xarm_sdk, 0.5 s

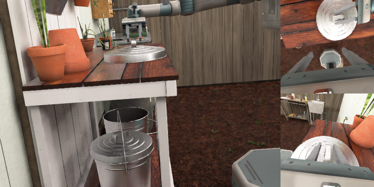R 786 -91 843, -1 87 -50, 100 0 0, 52. L 617 -4 1010, 0 0 -100, 0 -100 0, 128. Camera 714 1502 976, 4 -96 -26, -100 -2 -8
right.set_servo_cartesian([785.9, -91.1, 843.3, -179.5, -59.9, 89.8])
right.set_gripper_position(345)
left.set_servo_cartesian([616.9, -4.0, 1009.9, -179.9, 0.1, 0.0])
left.set_gripper_position(850)

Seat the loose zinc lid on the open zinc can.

right.set_servo_cartesian([785.8, -81.2, 822.8, -179.6, -60.0, 90.3])
right.set_gripper_position(325)
left.set_servo_cartesian([616.5, -3.9, 1009.9, -179.9, 0.1, 0.0])
